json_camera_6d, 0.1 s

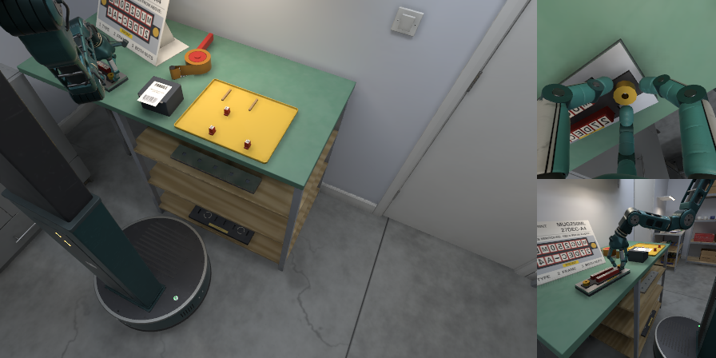R -622 -411 1326, -4 57 82, -14 81 -57, 36, tips 0 -27 152, 22 13 152, -23 13 152. Base. Camera 1836, 5 -56 -82
{"arm": {"position": [-0.622, -0.411, 1.326], "rotation": [0.989, 0.142, -0.045, -0.142, 0.809, -0.570], "gripper": 0.036, "thumb": [0.000, -0.027, 0.152], "index": [0.022, 0.013, 0.152], "middle": [-0.023, 0.013, 0.152]}, "base": [0.000, 0.000, 0.000]}

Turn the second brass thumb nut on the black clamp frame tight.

{"arm": {"position": [-0.622, -0.412, 1.327], "rotation": [0.993, -0.063, 0.101, 0.109, 0.826, -0.554], "gripper": 0.037, "thumb": [0.000, -0.027, 0.152], "index": [0.022, 0.012, 0.152], "middle": [-0.023, 0.013, 0.152]}, "base": [0.000, 0.000, 0.000]}
